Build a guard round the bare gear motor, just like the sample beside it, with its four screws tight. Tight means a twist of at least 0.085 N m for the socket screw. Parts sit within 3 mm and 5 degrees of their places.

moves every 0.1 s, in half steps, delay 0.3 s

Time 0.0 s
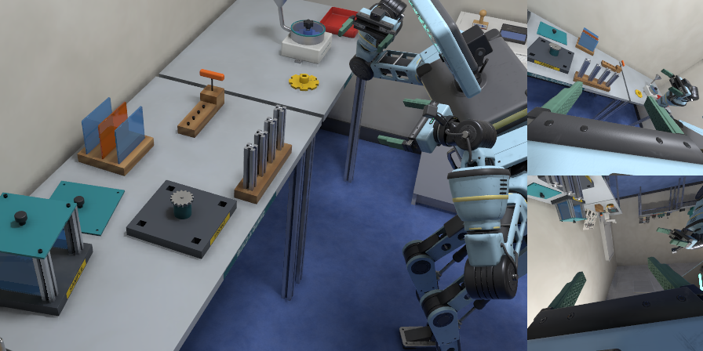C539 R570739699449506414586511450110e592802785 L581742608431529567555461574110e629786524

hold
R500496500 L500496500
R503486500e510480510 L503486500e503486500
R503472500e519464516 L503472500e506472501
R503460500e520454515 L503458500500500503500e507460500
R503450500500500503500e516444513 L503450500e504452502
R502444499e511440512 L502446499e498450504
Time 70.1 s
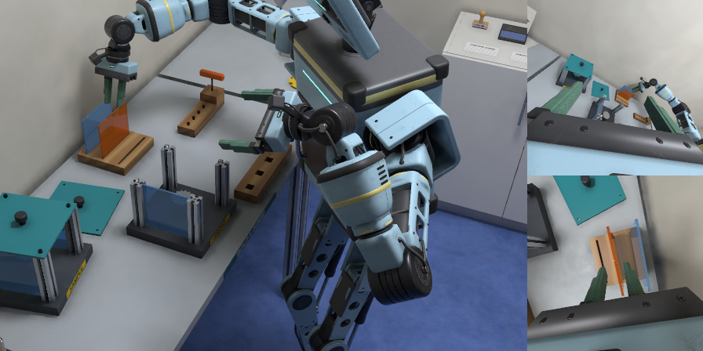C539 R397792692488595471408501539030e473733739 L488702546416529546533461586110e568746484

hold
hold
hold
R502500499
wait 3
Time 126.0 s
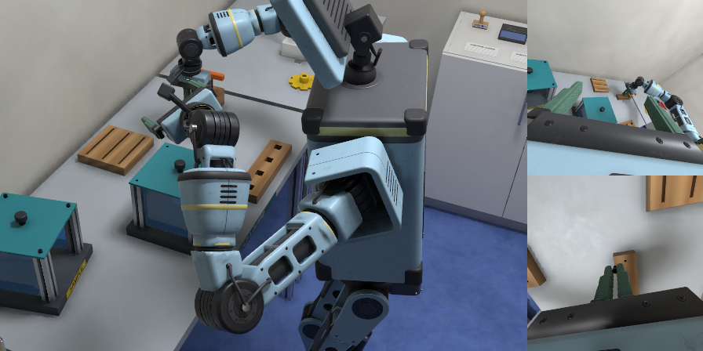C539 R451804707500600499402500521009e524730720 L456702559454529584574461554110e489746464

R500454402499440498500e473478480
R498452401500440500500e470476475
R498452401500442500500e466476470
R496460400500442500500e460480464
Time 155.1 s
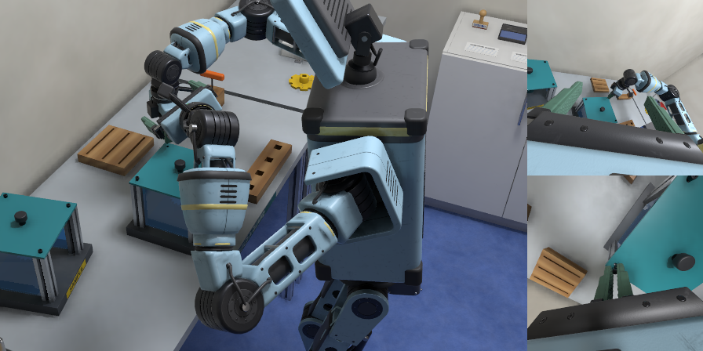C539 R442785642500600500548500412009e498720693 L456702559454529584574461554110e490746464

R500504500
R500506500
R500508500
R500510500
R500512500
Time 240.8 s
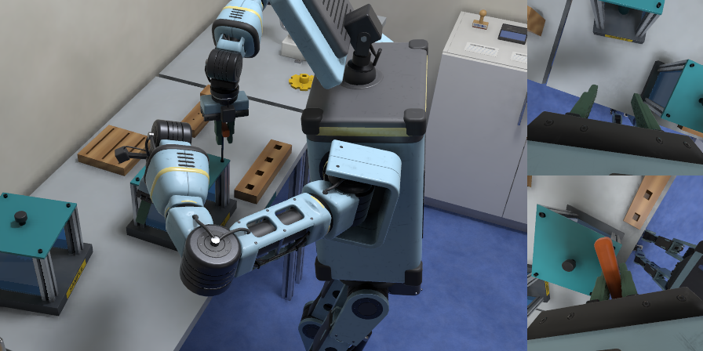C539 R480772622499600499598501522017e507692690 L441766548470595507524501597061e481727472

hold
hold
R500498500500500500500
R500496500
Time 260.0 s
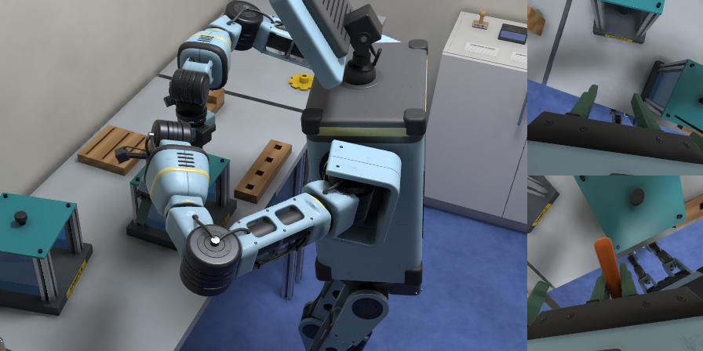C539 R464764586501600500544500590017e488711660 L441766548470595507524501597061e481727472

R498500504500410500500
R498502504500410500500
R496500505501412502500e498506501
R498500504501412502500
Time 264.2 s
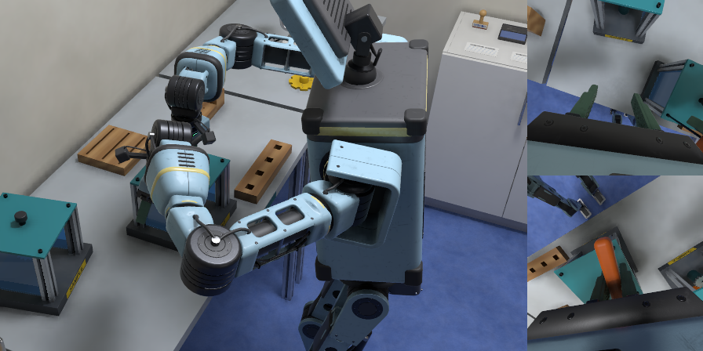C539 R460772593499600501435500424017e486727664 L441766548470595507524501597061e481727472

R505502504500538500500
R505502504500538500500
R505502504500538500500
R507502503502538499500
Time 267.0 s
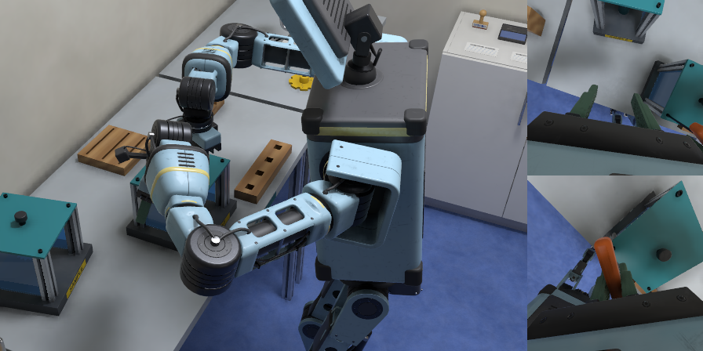C539 R467772593501600501436500577017e486727666 L441766548470595507524501597061e481727472

hold
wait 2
R500500500500504500500
R502502499500508500500
R502502499500512500500
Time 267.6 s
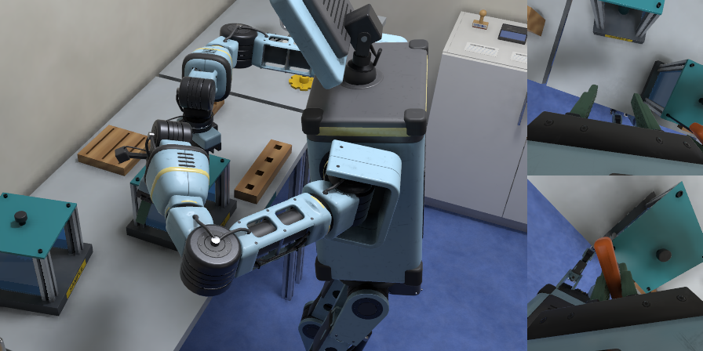C539 R467772593501600501434500575017e486727666 L441766548470595507524501597061e481727472

R500502497500516500500
R500500500500500500500
hold
hold
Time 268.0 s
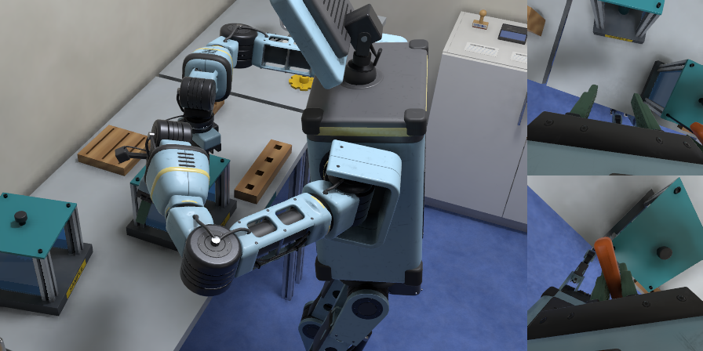C539 R467772592500600501440500580017e486727666 L441766548470595507524501597061e481727472

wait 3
R500498500
R500494500
R500490500
R500486500
R500486500
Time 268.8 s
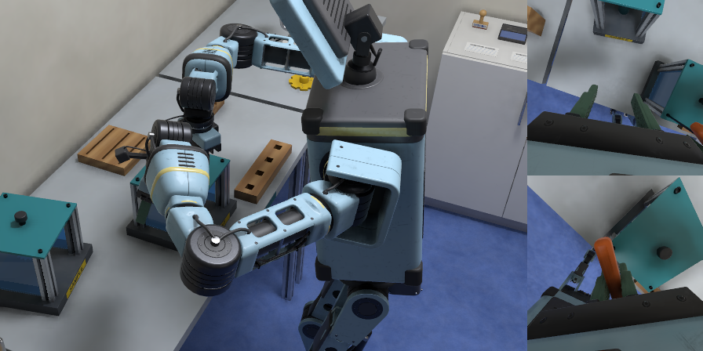C539 R467772593501600501438500578017e486727666 L441766548470595507524501597061e481727472

R500492500
hold
R500498500
R500490500
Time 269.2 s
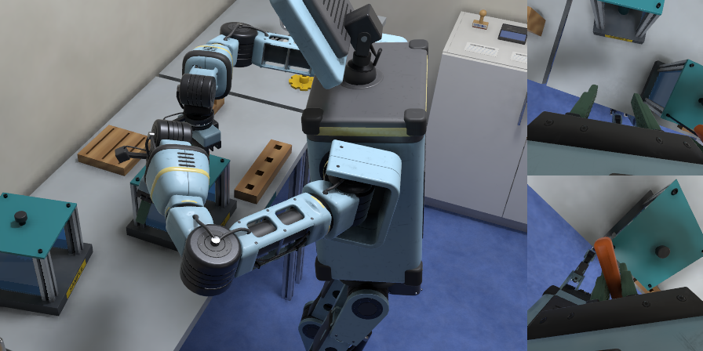C539 R467770593500600501438500578017e486726666 L441766548470595507524501597061e481727472

R498478501
R490462502
R479454508500498500500
R457458516500496500500
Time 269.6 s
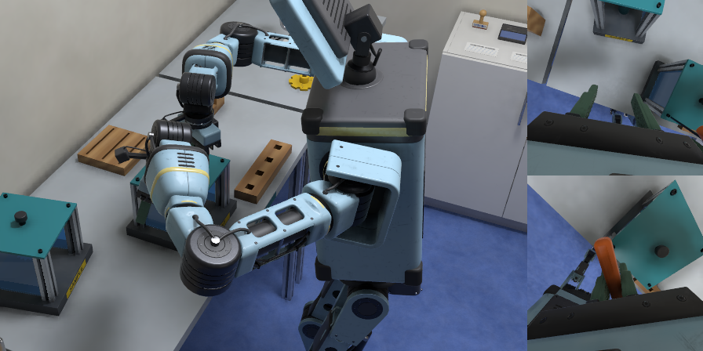C539 R467768593500600501438500578017e486725666 L441766548470595507524501597061e481727472

R437470525502494499500
R419486530502492499500
R409496535500492500500
R405500535501492502500e498492480
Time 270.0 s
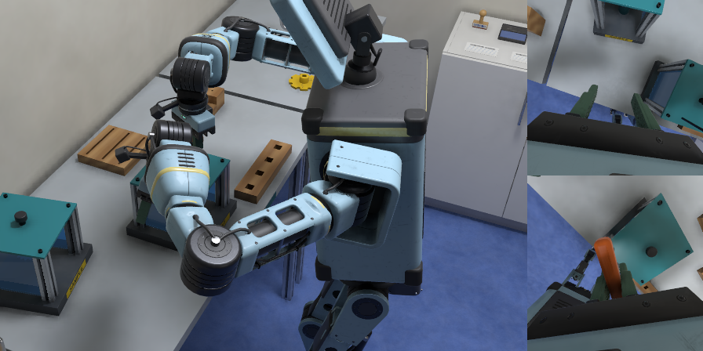C539 R460760595501600501436500577017e487721665 L441766548470595507524501597061e481727472

R408502536501490502500e496490471
R419512530501492502500
R435526526501494502500
R459540514
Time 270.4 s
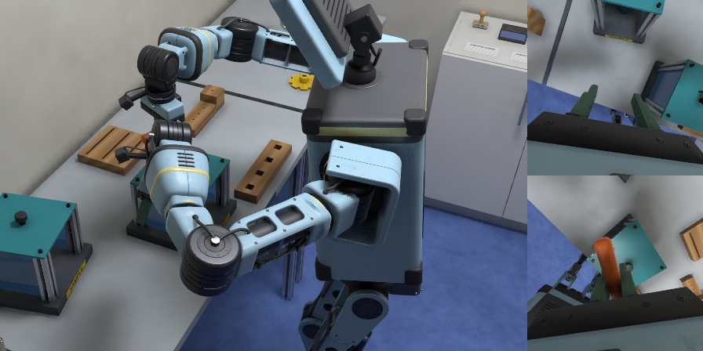C539 R441758602502600501431501573017e486720660 L441766548470595507524501597061e481727472

R479546508501498502500
R492540503
R498526501
R500512500
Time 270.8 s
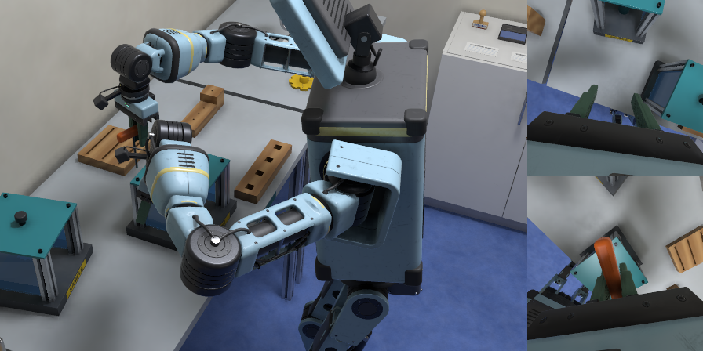C539 R429766606502600501429500570017e485724656 L441766548470595507524501597061e481727472

hold
hold
R503502500
R504504502
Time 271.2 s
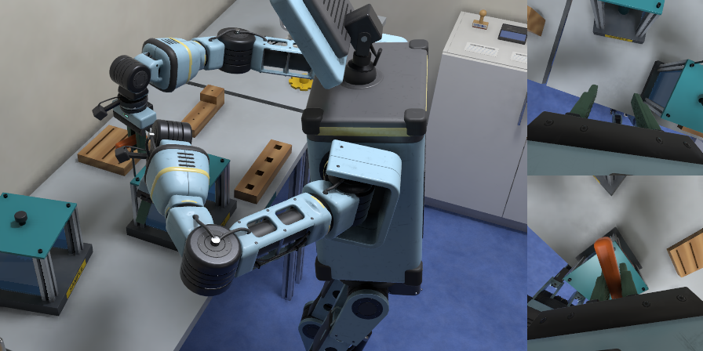C539 R429769607501600502428500570017e485725656 L441766548470595507524501597061e481727472

R505504504
R506504505
R505506504
R504506502
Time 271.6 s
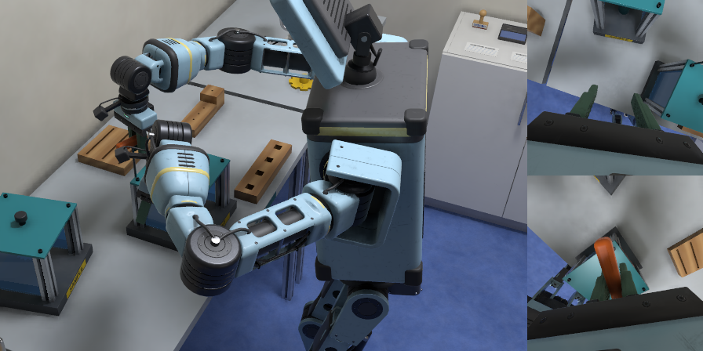C539 R429770607501600502428500570017e485726657 L441766548470595507524501597061e481727472

hold
R500502500
hold
hold
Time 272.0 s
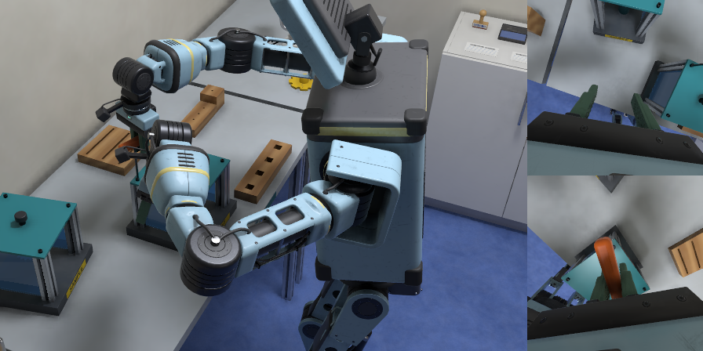C539 R430771608501600502428500570017e485727659 L441766548470595507524501597061e481727472

R500500500
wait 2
R500500500500508500500
R502502499500516500500
R503502498500526500500
R504502495500534500500
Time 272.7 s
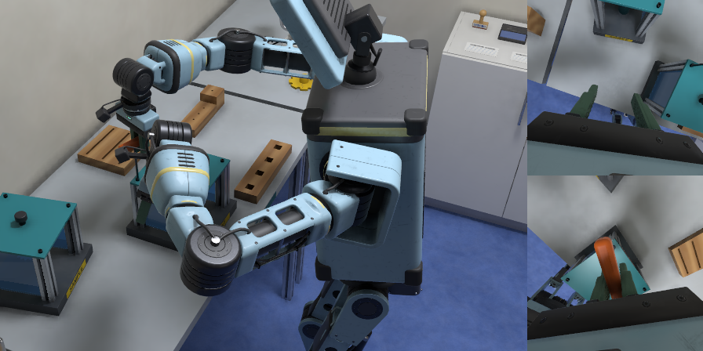C539 R430771608502600502429500570017e485727659 L441766548470595507524501597061e481727472

R504500495499536498500
R504502495499536498500
R504502495500538500500
R504502495500538500500
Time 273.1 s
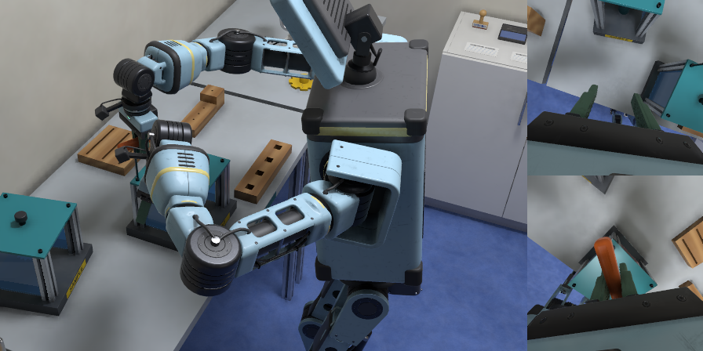C539 R431772607501600501445500584017e485727659 L441766548470595507524501597061e481727472

R503500493499538498500
R503500493500536497500
R503502493500536497500
R501500494499536498500
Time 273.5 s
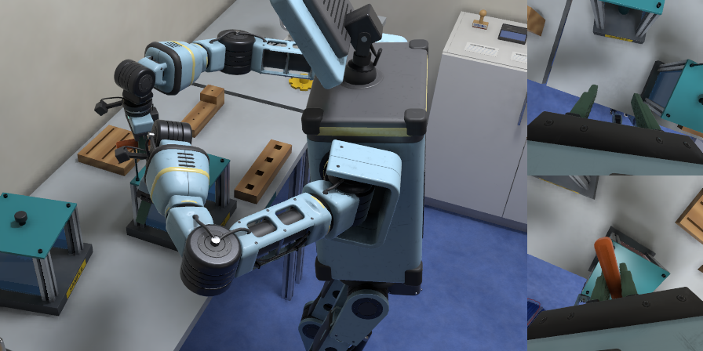C539 R431772606501600501471500596017e485728658 L441766548470595507524501597061e481727472

R501500494499538498500
R501500494500538500500
R501502494500536500500
R501502494500536500500
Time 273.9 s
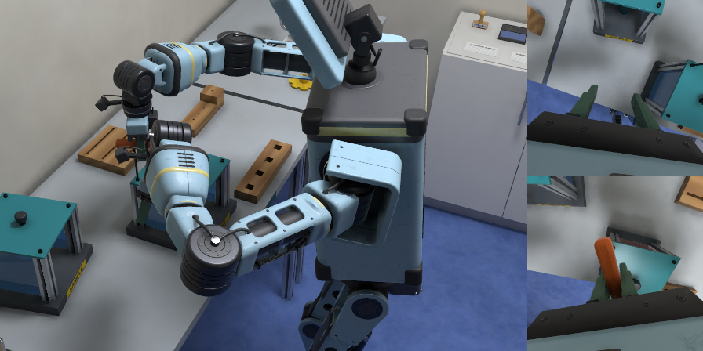C539 R431772605502600500498500600017e485729657 L441766548470595507524501597061e481727472

R501500494499538498500
R499500496499538498500
R499500496500538497500
R498502494500536497500
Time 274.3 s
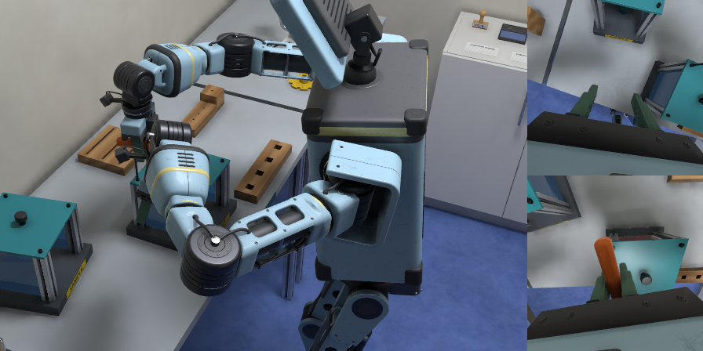C539 R431772603501600500526500597017e485729656 L441766548470595507524501597061e481727472

R499502496499536498500
R499500496499538498500
R499502496499538498500
R497502495500538497500
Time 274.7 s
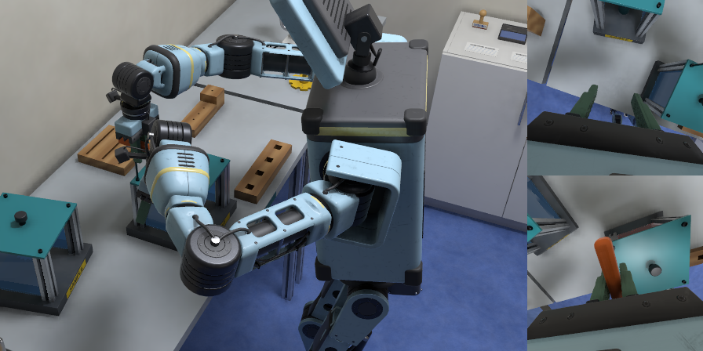C539 R430772602502600499552500585017e485729655 L441766548470595507524501597061e481727472

R497502495502536499500
R498502497500536500500
R498500497499538498500
R496500498499538498500
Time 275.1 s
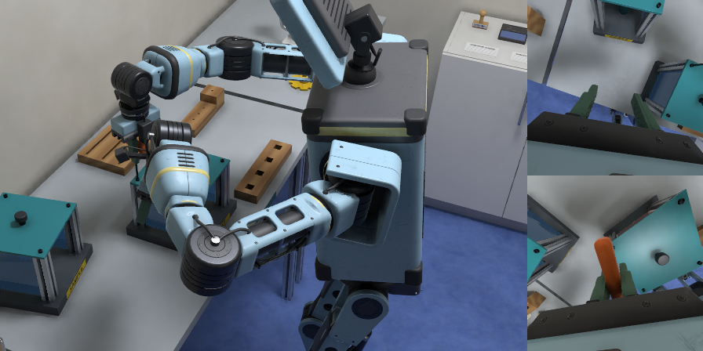C539 R430772601502600499574499567017e485730653 L441766548470595507524501597061e481727472

R496500498499536498500
R496502498500538500500
R496502498500538500500
R496500498499536498500
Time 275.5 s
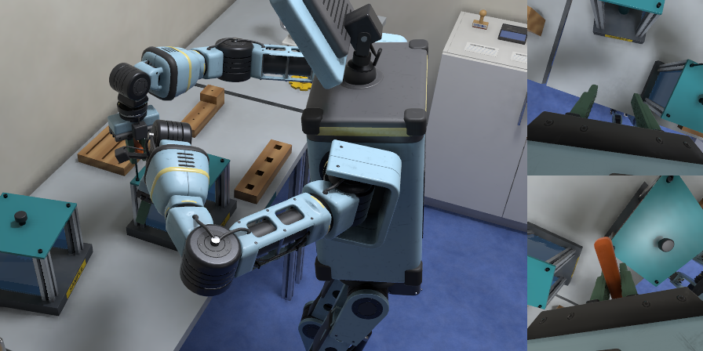C539 R429772601501600498590500544017e484730652 L441766548470595507524501597061e481727472

R496500498499536498500
R496500498500538500500
R497500500500538500500
R496500501499538498500
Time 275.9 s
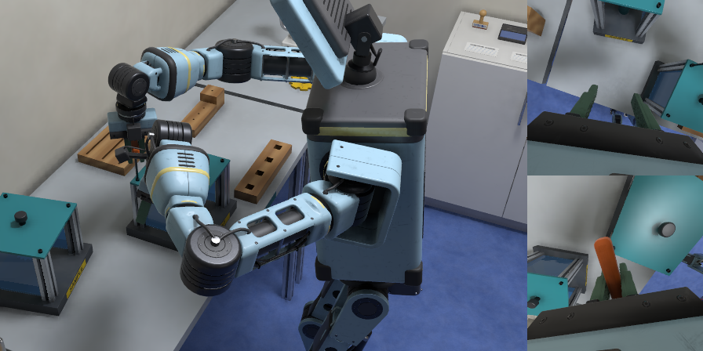C539 R427772600501600498598500518017e484730651 L441766548470595507524501597061e481727472

R496502501499536498500
R496502501499536498500
R497500500499530498500
R497500500499520498500
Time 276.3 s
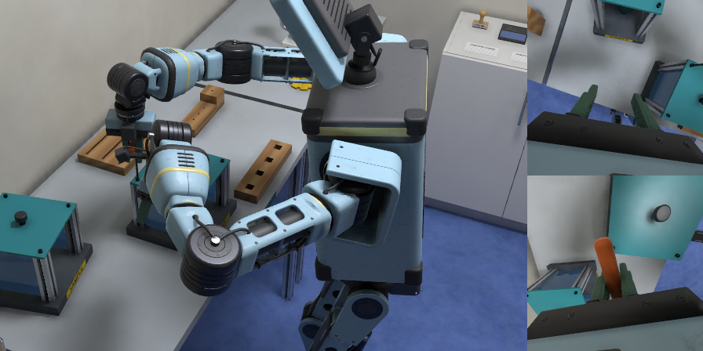C539 R426772600500600498599500489017e484731650 L441766548470595507524501597061e481727472

R500500500500510500500
hold
hold
hold
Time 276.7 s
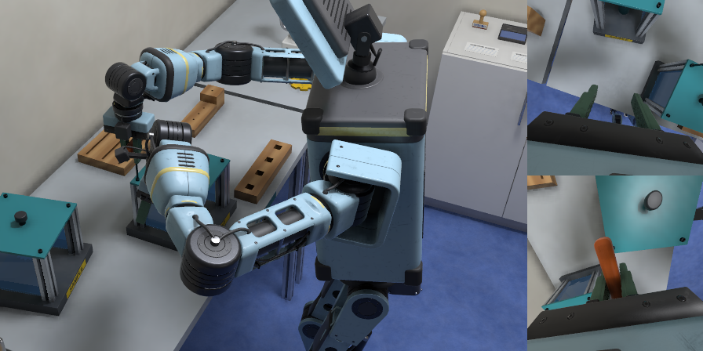C539 R425772600500600498596499471017e484731650 L441766548470595507524501597061e481727472

R500498500
R500496500
R500492500
R500488500
R500490500
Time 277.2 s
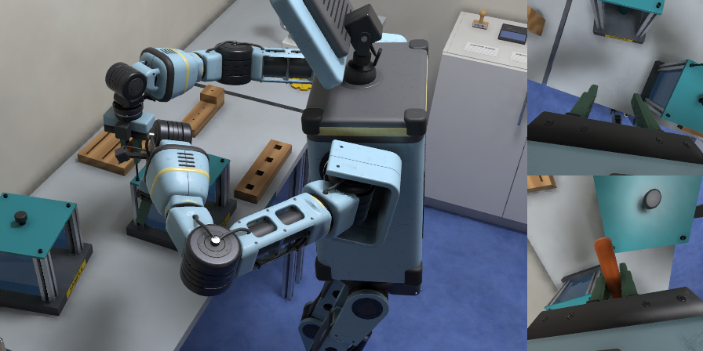C539 R426771600500600497595500470017e484731650 L441766548470595507524501597061e481727472

R500494500
hold
R499496498 L500500500
R500490500500496500500
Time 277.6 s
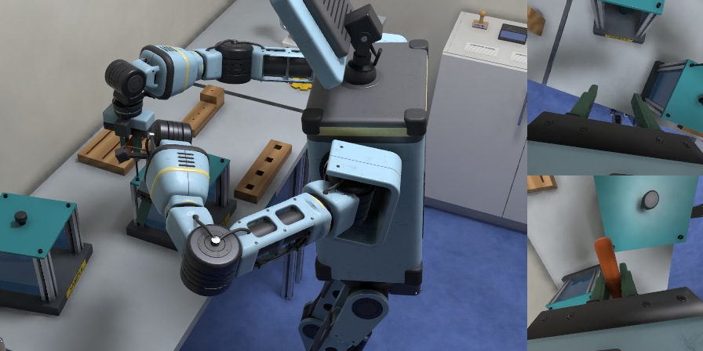C539 R426769601500600497595500470017e484730649 L441766548470595507524501597061e481727472

R500484500500490500500
R501480502501474502500
R500478503501456502500
R499484506500436500500
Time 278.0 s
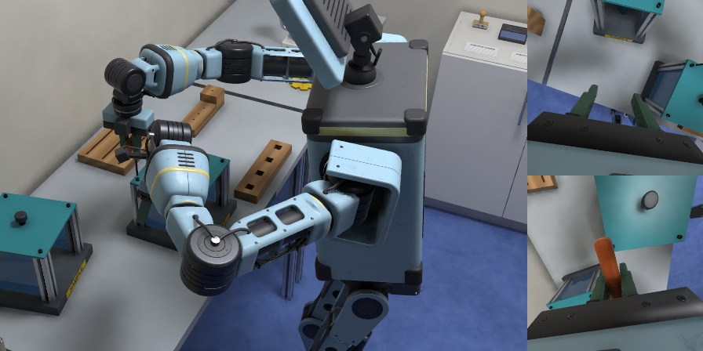C539 R425767600500600497596500474017e484729649 L441766548470595507524501597061e481727472

R501494504502420499500
R501500504502414499500
R501500504500412500500
R499500506500410500500e500492503
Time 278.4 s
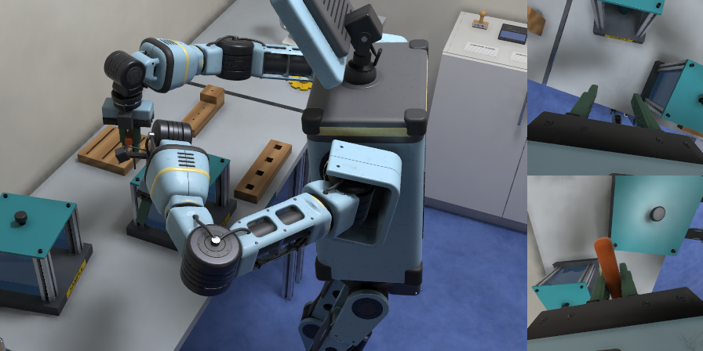C539 R426764601500600498600500510017e485727649 L441766548470595507524501597061e481727472

R499500506500410500500
R499500506500412500500
R501500504500412500500
R501500504500410500500
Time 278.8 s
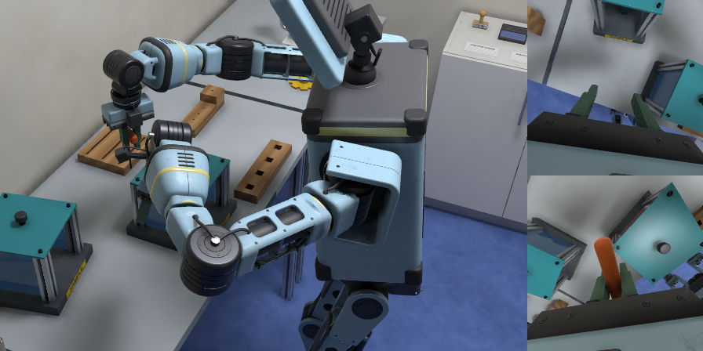C539 R425764602501600498572500569017e484726649 L441766548470595507524501597061e481727472

R499500506501410502500
R499500506501412502500e501492502
R499500506500412500500
R499498506500410500500
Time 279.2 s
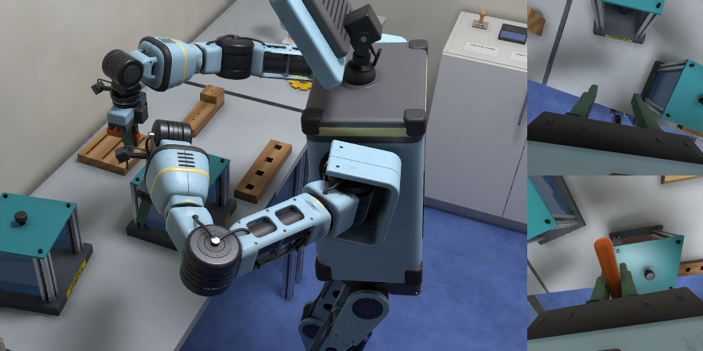C539 R425764603502600499514501599017e484726649 L441766548470595507524501597061e481727472

R501502504500410500500
R499500506500410500500
R499500506500412500500
R499500506500410500500e500494507
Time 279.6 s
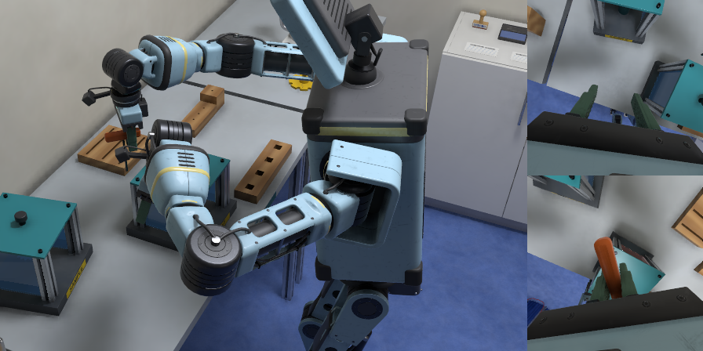C539 R425764604502600500450500587017e485726650 L441766548470595507524501597061e481727472

R499500506501410502500
R499500506500412500500
R501500504500412500500
R501502504500412500500
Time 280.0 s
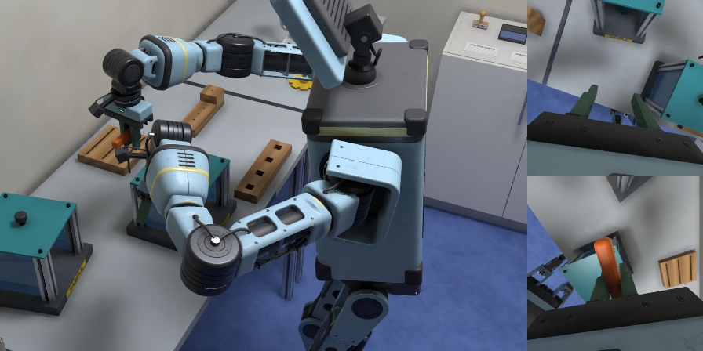C539 R425764606501600501404500529017e485725651 L441766548470595507524501597061e481727472

R499504506500416500500
R500512503500430500500e501500504
R500520503500446500500e500504507
R500520503500468500500
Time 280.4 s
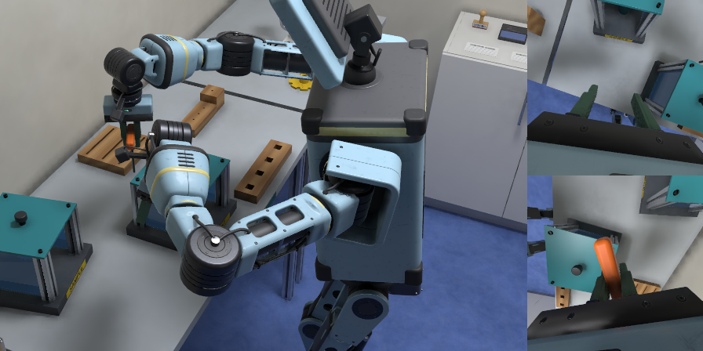C539 R425765607500600501404500473017e485726652 L441766548470595507524501597061e481727472

R498520501500486500500
R500510500
hold
hold
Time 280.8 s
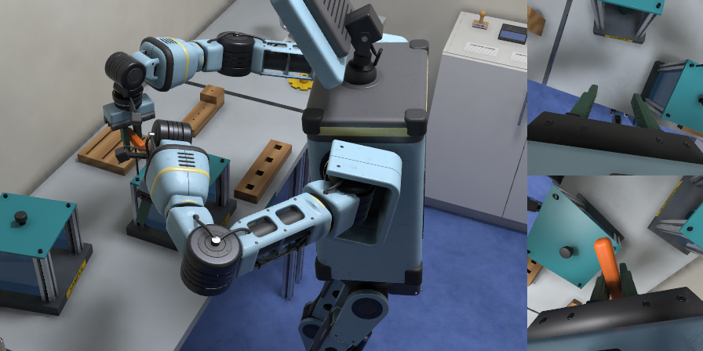C539 R425769607500600501418500442017e485727653 L441766548470595507524501597061e481727472

hold
R498500501
R497502502
R496504505
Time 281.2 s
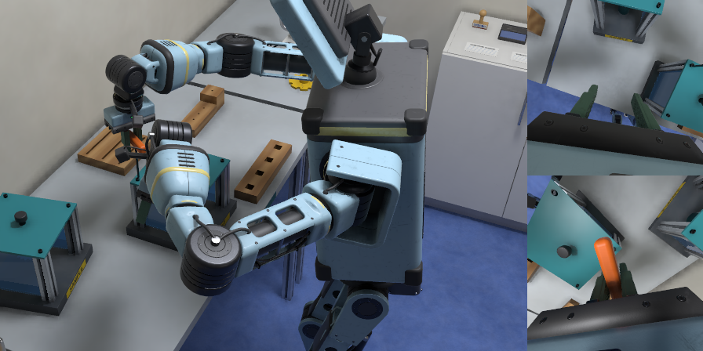C539 R425770607499600501419500442017e485728654 L441766548470595507524501597061e481727472

R496504505
R496504505
R497506502
hold
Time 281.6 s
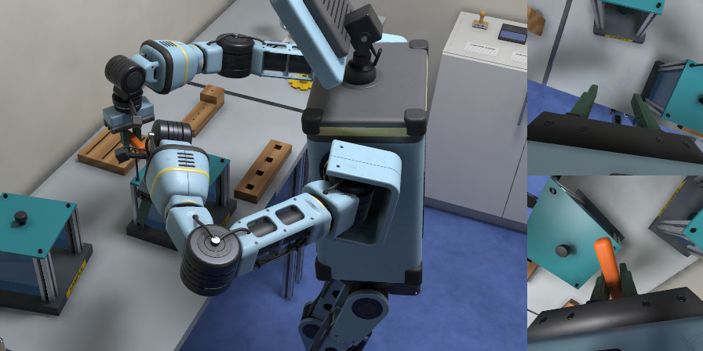C539 R424770608500600501419500442017e485728654 L441766548470595507524501597061e481727472

R500502500
hold
hold
R500500500500504500500
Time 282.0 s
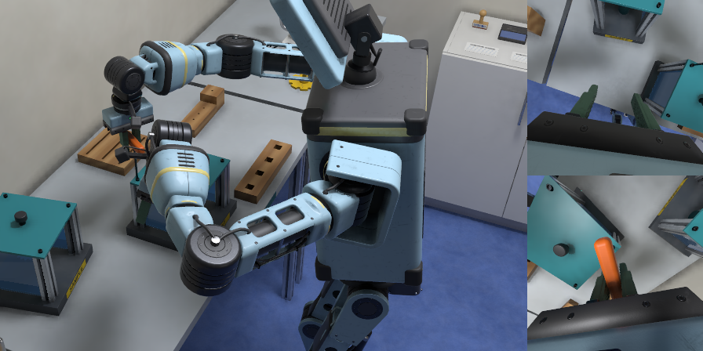C539 R424771608499600501419500442017e485728654 L441766548470595507524501597061e481727472

R503502500500512500500
R504502502500522500500
R504500502500530500500
R504500502500536500500
R507502503500538500500
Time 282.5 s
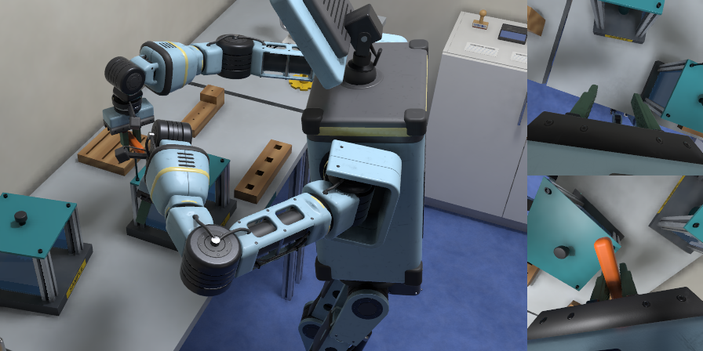C539 R424772609500600501414500449017e485729655 L441766548470595507524501597061e481727472

R507502503500538500500
R507502503500538500500
R506502501500538500500
R506502501500538500500
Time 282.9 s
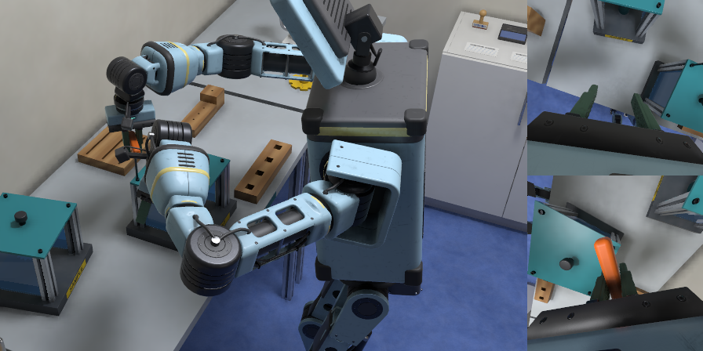C539 R426772609500600501402500478017e485730656 L441766548470595507524501597061e481727472

R506502501502538499500
R506502501502538499500
R507502500500538500500
R507502500500538500500
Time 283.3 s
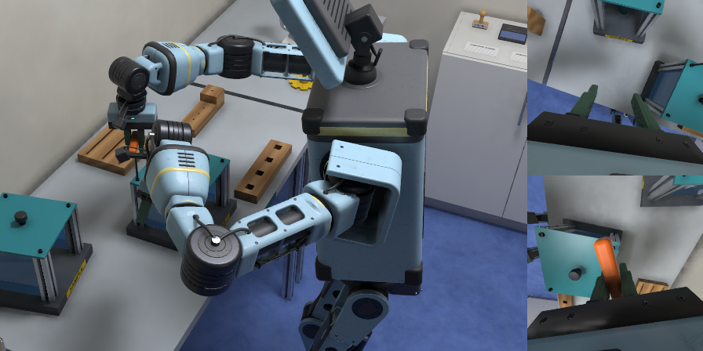C539 R427772609500600502400500507017e485731657 L441766548470595507524501597061e481727472

R506502498499538498500
R506502498500538497500
R506500498502538499500
R506500498502538499500
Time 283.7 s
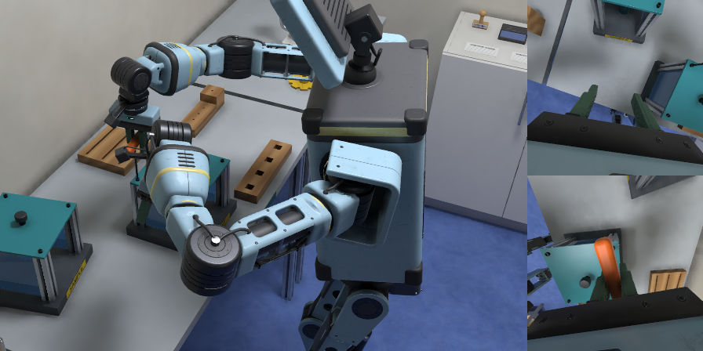C539 R428772609501600501406500535017e485732658 L441766548470595507524501597061e481727472

R506500498500538500500
R505500497500536500500
R505502497500538500500
R505502497500538500500
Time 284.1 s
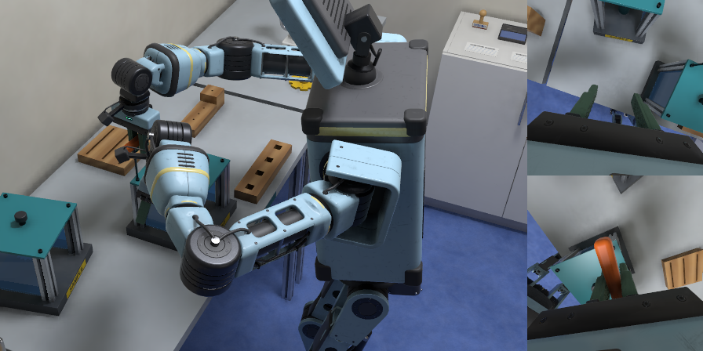C539 R429772608501600501418500557017e485732658 L441766548470595507524501597061e481727472

R505502497499534498500
R503502498500524497500
R503500498500516497500
R502502499502512499500
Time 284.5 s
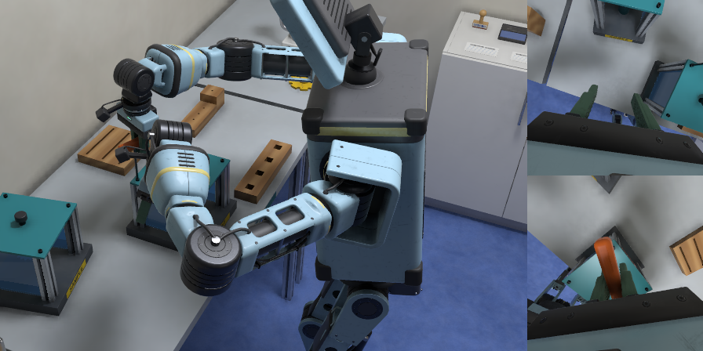C539 R430772608501600501436500577017e485733658 L441766548470595507524501597061e481727472

R503502498500512500500
R503500498500514500500
R502500499499514498500
R502500499500514497500
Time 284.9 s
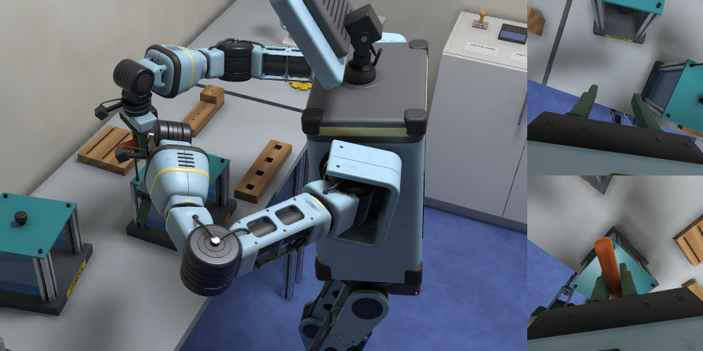C539 R430772607501600501444500583017e485734658 L441766548470595507524501597061e481727472

R502502499500514497500
R500500500500498500500
hold
hold
